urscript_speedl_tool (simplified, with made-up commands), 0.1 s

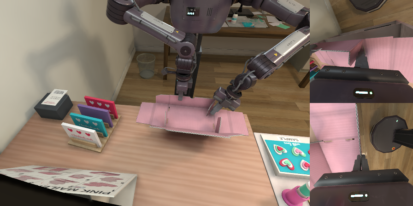R 119 590 625, 0 100 0, 16 0 99, 2. L 275 623 555, -43 90 1, 81 39 -43, 0. Base. Camera 1498, -1 71 71, 100 2 0

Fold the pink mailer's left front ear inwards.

right: speedl(in_tool([0.004, 0.000, 0.000, 0.00, 0.00, 0.00]), a=5)
right: rq_move(255)
left: speedl(in_tool([0.049, -0.107, 0.039, -0.05, 0.12, -0.11]), a=5)
left: rq_move(255)
set_base([0.000, 0.000, 0.00])
